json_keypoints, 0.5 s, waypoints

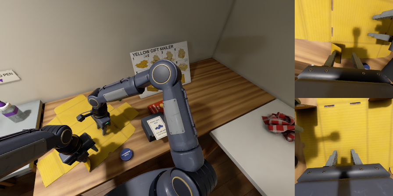R 457 45 17, -8 21 -97, 94 35 0, 44. L 331 111 56, 5 -14 -99, 34 -93 15, 50. Base. Camera 42 -34 633, 62 -29 -73, -43 -90 0
{"right": {"points": [466.5, 19.3, 133.4, 427.6, 33.9, 16.4, 487.2, 55.9, 16.6]}, "left": {"points": [325.3, 128.0, 174.3, 343.5, 78.7, 60.9, 319.5, 143.9, 50.5]}, "base": [0.0, 0.0, 0.000]}

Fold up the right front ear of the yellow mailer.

{"right": {"points": [465.2, 5.0, 154.8, 423.7, 22.9, 38.4, 492.1, 35.5, 36.7]}, "left": {"points": [373.7, 155.2, 183.8, 378.9, 110.1, 68.2, 382.8, 173.8, 61.3]}, "base": [0.1, -0.1, 0.000]}
